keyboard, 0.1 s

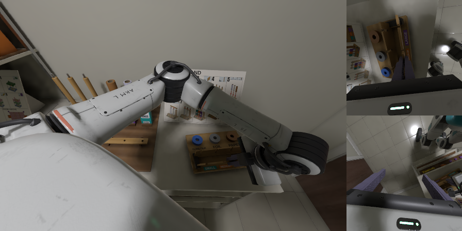R 475 215 -75, 0 100 0, -83 0 56, 128. L 227 446 193, -5 94 34, 10 34 -93, 5. Base. Head 34 45. Camera 526, 0 71 71, 100 0 0

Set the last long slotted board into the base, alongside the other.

L> a1 f1 w2 k3 x5
